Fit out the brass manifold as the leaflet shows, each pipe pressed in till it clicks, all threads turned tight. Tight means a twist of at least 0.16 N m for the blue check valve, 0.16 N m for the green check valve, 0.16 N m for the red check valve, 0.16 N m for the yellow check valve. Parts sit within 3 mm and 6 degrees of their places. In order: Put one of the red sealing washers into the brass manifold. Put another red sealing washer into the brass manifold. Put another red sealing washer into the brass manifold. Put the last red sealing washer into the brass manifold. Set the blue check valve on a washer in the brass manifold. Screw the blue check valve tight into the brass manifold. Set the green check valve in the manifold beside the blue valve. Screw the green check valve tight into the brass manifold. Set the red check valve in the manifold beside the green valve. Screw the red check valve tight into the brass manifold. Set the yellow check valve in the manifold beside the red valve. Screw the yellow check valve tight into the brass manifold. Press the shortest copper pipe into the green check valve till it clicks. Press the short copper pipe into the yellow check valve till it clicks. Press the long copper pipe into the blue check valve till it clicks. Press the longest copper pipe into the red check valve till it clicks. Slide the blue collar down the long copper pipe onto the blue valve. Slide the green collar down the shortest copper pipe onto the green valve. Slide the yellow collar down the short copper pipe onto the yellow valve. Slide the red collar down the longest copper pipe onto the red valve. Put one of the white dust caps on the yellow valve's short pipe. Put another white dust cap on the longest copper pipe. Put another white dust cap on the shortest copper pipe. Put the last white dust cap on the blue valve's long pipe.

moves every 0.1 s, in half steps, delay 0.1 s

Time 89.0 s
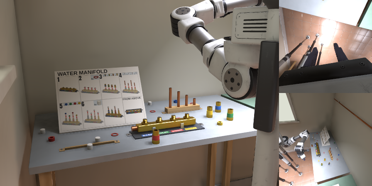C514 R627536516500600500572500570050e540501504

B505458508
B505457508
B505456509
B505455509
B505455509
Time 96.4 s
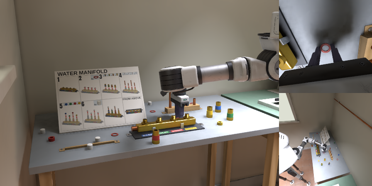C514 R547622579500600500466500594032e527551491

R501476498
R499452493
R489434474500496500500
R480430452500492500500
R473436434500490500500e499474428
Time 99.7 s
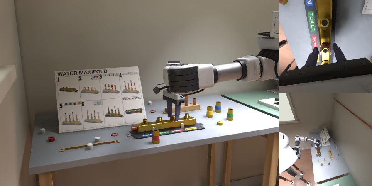C514 R536610546500600500450500587050e531545456

R502484501
R503458504e498486504
R513442522
R534444551500502500500
R551456576
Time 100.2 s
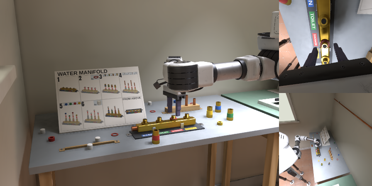C514 R538601549500600500450500587050e529540461

R557466586500504500500
R558474588500504500500
R557480590500504500500
R559482591500506500500e498496605
R559484591
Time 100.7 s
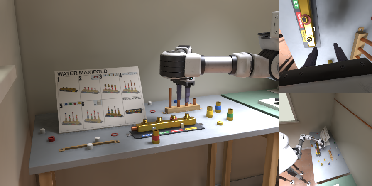C514 R553594572500600500454500589050e526536489

R559486591501504498500
R556488592501504498500
R555492594500506500500
R552496596502506501500
R549500597502504501500
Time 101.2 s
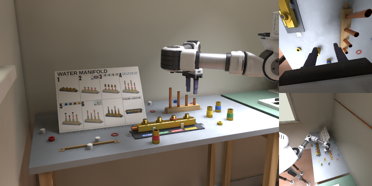C514 R566591594500600499457501590050e530535512

R542506598502504501500
R536512601502506501500
R528520604
R517530603501504498500
R507540600501506498500
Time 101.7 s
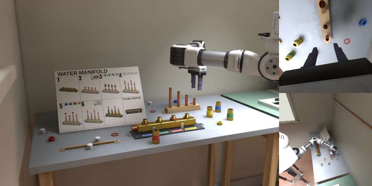C514 R578593624500600499461500592050e546536542

R500550597
R496560590502504501500
R494564573502504501500
R495560549502504501500
R494544524
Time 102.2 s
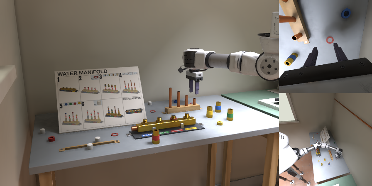C514 R578606645501600499465501594050e561542556

R495522509
hold
hold
R500524500
R501546498
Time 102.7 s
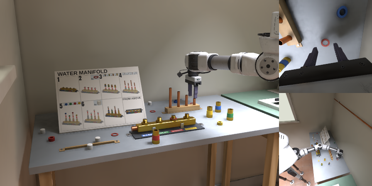C514 R578612648500600500466500594050e565546559

R503554499
R502544501
R502528501
hold
hold
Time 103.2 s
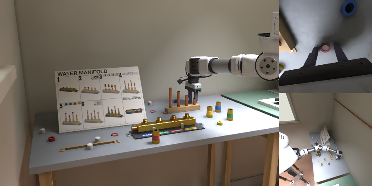C514 R578622648500600500466500594049e567550559

R498502499500500500460
R498502499500500500460
R498502499500500500460
R501502498500500500460
R500502500500500500468
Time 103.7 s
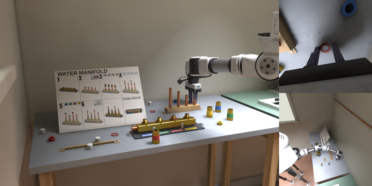C514 R578622648500600500466500594032e566550559

hold
R500496500
R502474496
R504448488
R506430462500502500500
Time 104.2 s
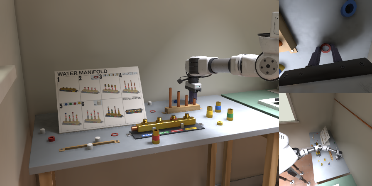C514 R578619647500600500466500594032e564548558

R510426437500504500500e434468448
R511430420500506500500
R512440412498506499500
R506452404
R497460400498504499500
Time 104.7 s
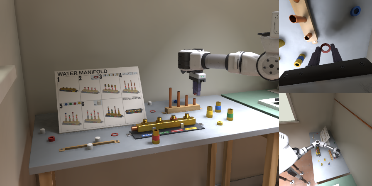C514 R581602629500600501469499595032e547540542

R486470396498506499500
R477480396498506499500
R468488396498504499500
R462492398498504499500
R457498399498506499500e461506401
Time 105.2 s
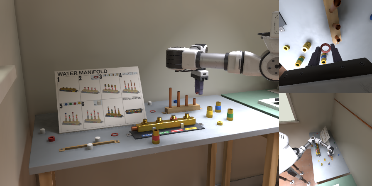C514 R575596602500600501473499596032e533536518

R454502400498506499500
R451506403498504499500
R448510404497504501500
R448510404499506502500
R448508404500506500500
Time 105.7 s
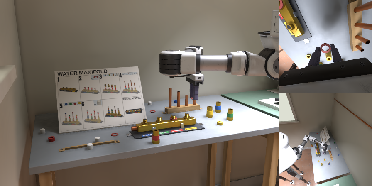C514 R563597576500600500478500598032e526538490

R449508407498504499500
R450510409498504499500e509508390
R458508424e513510412
R468506443499502502500
R482502469499502502500
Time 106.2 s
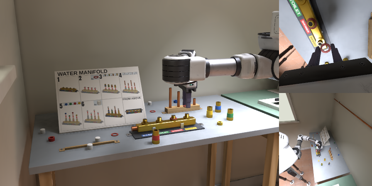C514 R551599554500600501482500598032e528539464

hold
hold
hold
R510516503
R520532506
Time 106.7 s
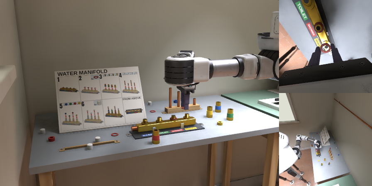C514 R549599551500600500482500598032e529540463

R516534504
R506526501
R502522501
R500520500
R500520500
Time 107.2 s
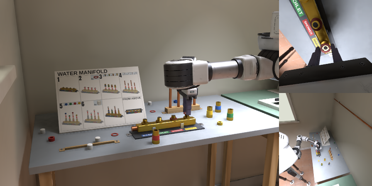C514 R552607552500600500483500598032e529543464

R499520502
R500514500
R500506500
hold
hold
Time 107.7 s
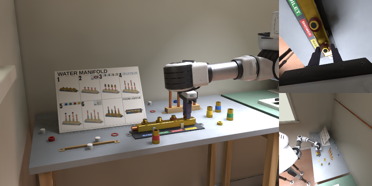C514 R552610552500600500483500598032e529544464

R500502500500500500518
hold
hold
hold
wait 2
R498484499
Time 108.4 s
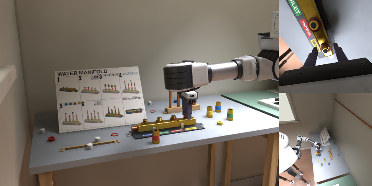C514 R552610552500600500483500598050e529544464

R494456499
R471440492500496500500
R437444483500488500500
R408458478498480499500e509486460
R396472476501476498500
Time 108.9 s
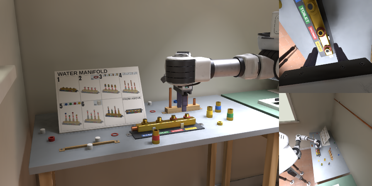C514 R540598549500600500475500597050e530538459

R392482474500474500500
R390486473500474500500
R390492473500474500500
R390496473499474502500
R390502473499476502500
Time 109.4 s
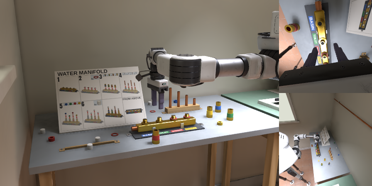C514 R514595542501600500455500589050e532537453

R390510473499476502500
R392520474500474500500
R396532476500474500500
R401544479501474503500
R407558479501474503500
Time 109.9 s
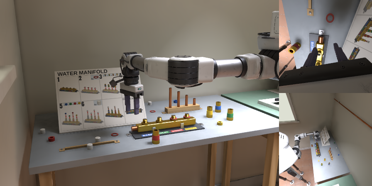C514 R486599535501600500435501576050e531538456

R417560482499476502500
R434552484499482502500
R459534492499488502500
R483516498
R496504500
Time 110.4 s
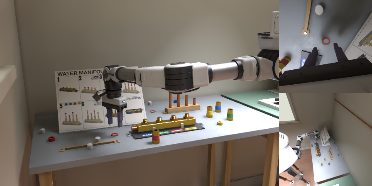C514 R469611531500600500423501564050e529545464

hold
hold
R500522500
R498544499
R497554501
R497546501
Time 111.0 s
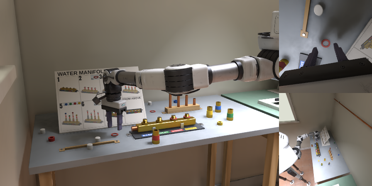C514 R468617531500600500423500564050e529548465

R500528500
hold
hold
hold
R500500500500500500460
R500500500500500500460
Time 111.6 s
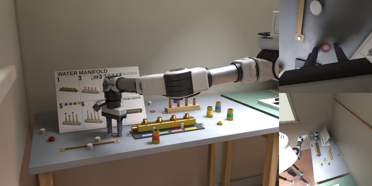C514 R468622531500600500423500564050e529550465

R500500500500500500460
hold
R500500500500500500465
hold
R500496500
R500474500
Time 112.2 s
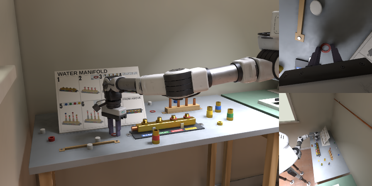C514 R468622531500600500423500564032e529550465

R503448499500502500500
R513422500500510500500e503468481
R530412502500520500500
R559428503500524500500
R585456505501526498500
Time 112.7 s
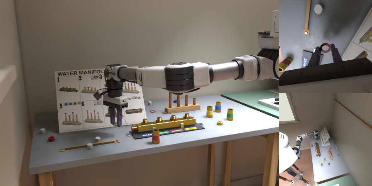C514 R473605531499600500430500571032e530542459

R597472507501528498500
R599480508499528497500
R585486505498522499500
R563490503500516500500
R535496502501510498500
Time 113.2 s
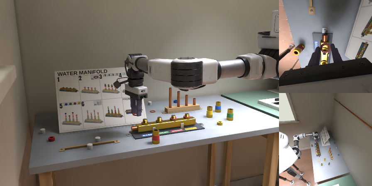C514 R496599533499600500448500585032e533539449

hold
hold
R499500502
hold
hold
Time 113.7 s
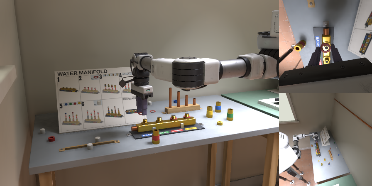C514 R499599533500600500450500587032e533539449

R512516506
R522530514
R519534512
R508528506
R502522501
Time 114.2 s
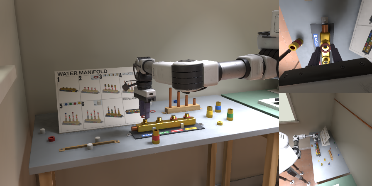C514 R502605535500600500450500587032e533542450

R500520500
R500520500
R500522500
R500514500
hold
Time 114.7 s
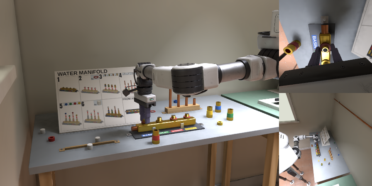C514 R502610535500600500450500587032e533544450

hold
R500500500500500500518
hold
hold
hold
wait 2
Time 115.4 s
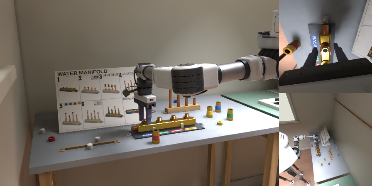C514 R502610535500600500450500587050e533544450

R502486501
R503458504
R511442523500498500500
R525444556500496500500
R539458583500496500500e476486564
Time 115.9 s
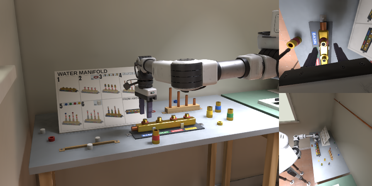C514 R505600541500600500449500586050e531539454

R543470596500494500500
R544480599500494500500
R544484599500494500500
R543492601500494500500
R540498601500494500500
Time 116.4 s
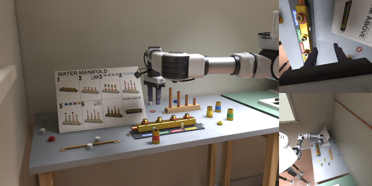C514 R516594567500600500444500583050e526536477

R532504604500494500500
R525512605501494498500
R512524603503494499500
R498536600502492501500
R483546595502492501500
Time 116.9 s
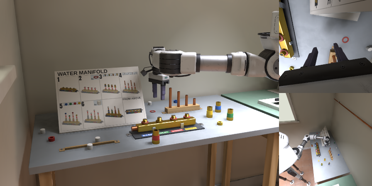C514 R521599594500600500439500580050e528538504

R472556589500494500500
R468556576500496500500
R472548560502496501500
R481532537
R490514515
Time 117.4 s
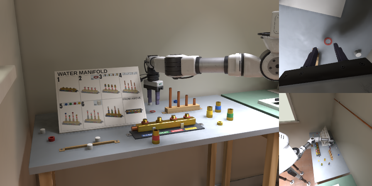C514 R515611612501600500436501577050e535545524

hold
R498500499
hold
R500512500
R498534499
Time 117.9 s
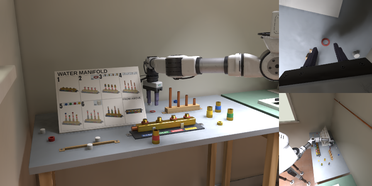C514 R515612612500600500436500577050e536545524

R498550499
R497550501
R499538502
hold
hold
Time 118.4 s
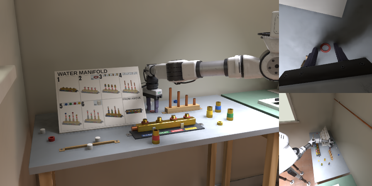C514 R514622612500600500436500577050e537550525

R500500500
hold
R500500500500498500460
R500500500500498500460
R500500500500500500460
R500500500500502500460
R500500500500500500468
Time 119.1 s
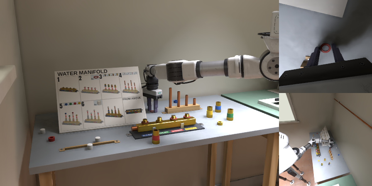C514 R514622612500600500436500577031e537550526

hold
R502486496
R504460488
R511442465500502500500e476480454
R519444431500504500500e464478421
